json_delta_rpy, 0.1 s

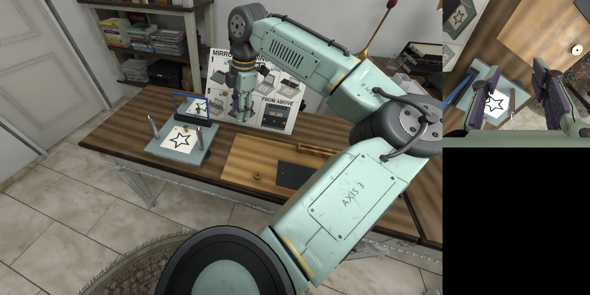R 703 -31 176, 1 0 -100, -91 -41 -1, 51. Base. Camera 234 4 519, 66 4 -75, 6 -100 0

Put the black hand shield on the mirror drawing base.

{"arm": {"position": {"x": -11.2, "y": -18.6, "z": -4.8}, "rotation": {"roll": 0.0, "pitch": 0.0, "yaw": 3.7}}}
